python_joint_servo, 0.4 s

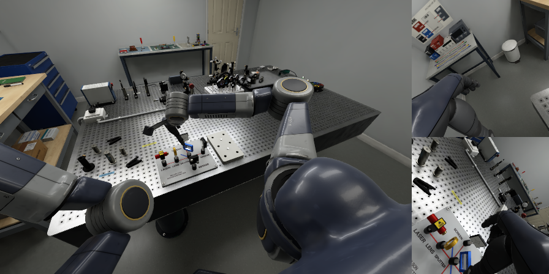R joints 49 100 -93 98 63 -69 51, 563 -232 175, 2 -21 -98, 100 4 1, 62, tips 15 -6 124, 15 99 125, 6 43 74, -10 40 66, -22 39 58. L joints -41 83 35 98 -105 -113 21, 424 254 334, 5 -6 -100, -11 -99 5, 96, tips 15 12 123, 21 -106 124, 4 -106 125, -13 -107 122, -28 -104 102. Torso joints 642. Base. Head -36 42. Camera 101 -51 600, 60 -44 -67, -59 -80 0
right.servo_j([0.847, 1.751, -1.625, 1.712, 1.093, -1.210, 0.894])
right.gripper.move(0.062)
right.move_thumb(0.015, -0.006, 0.124)
right.move_index(0.015, 0.099, 0.125)
right.move_middle(0.006, 0.043, 0.074)
right.move_ring(-0.010, 0.040, 0.066)
right.move_little(-0.022, 0.039, 0.058)
left.servo_j([-0.712, 1.452, 0.611, 1.708, -1.828, -1.976, 0.372])
left.gripper.move(0.096)
left.move_thumb(0.015, 0.012, 0.123)
left.move_index(0.021, -0.106, 0.124)
left.move_middle(0.004, -0.106, 0.125)
left.move_ring(-0.013, -0.107, 0.122)
left.move_little(-0.028, -0.104, 0.102)
torso.move(0.642)
base.move(0.000, 0.000, 0.000)
head.move(-0.637, 0.732)

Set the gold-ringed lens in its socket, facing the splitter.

right.servo_j([1.048, 1.750, -1.554, 1.854, 1.008, -1.102, 0.369])
right.move_thumb(0.015, -0.006, 0.125)
right.move_index(0.015, 0.099, 0.126)
right.move_ring(-0.010, 0.040, 0.065)
right.move_little(-0.021, 0.039, 0.060)
left.servo_j([-0.714, 1.446, 0.614, 1.714, -1.826, -1.974, 0.373])
torso.move(0.644)
